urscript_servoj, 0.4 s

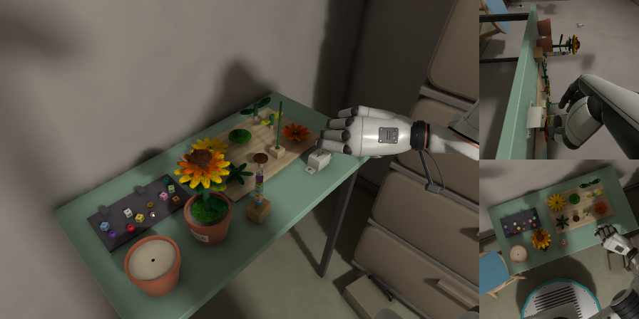R joints 69 49 99 -72 -99 11, 502 -402 842, 83 -9 -55, 33 88 35, 9, tips 25 45 155, 25 88 157, 9 62 105, -14 57 94, -30 56 85. Torso joints 497. Base. Camera 156 181 1368, 57 -48 -67, -65 -76 -2
servoj([1.2034, 0.8621, 1.7310, -1.2646, -1.7283, 0.1917])
rq_move(239)
set_thumb([0.025, 0.045, 0.155])
set_index([0.025, 0.088, 0.157])
set_middle([0.009, 0.062, 0.105])
set_ring([-0.014, 0.057, 0.094])
set_little([-0.030, 0.056, 0.085])
set_torso([0.497])
set_base([0.000, 0.000, 0.0000])

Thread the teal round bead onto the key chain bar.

servoj([1.1797, 0.7598, 1.7808, -1.3174, -1.5946, 0.4644])
set_middle([0.009, 0.062, 0.106])
set_ring([-0.014, 0.057, 0.093])
